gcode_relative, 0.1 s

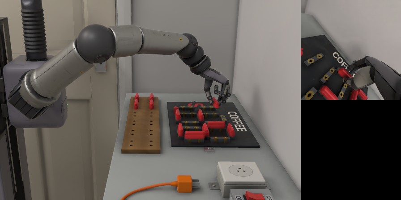R 603 -87 57, 2 0 -100, 100 -2 2, 9, tips 12 27 104, 20 48 105, 6 49 104, -8 35 48. Base. Camera 364 -1133 426, 3 94 -33, 100 -3 0

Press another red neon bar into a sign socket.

G91 G1 X2.1 Y-0.4 Z-7.3 A0.0 B0.0 C0.0 S0.0
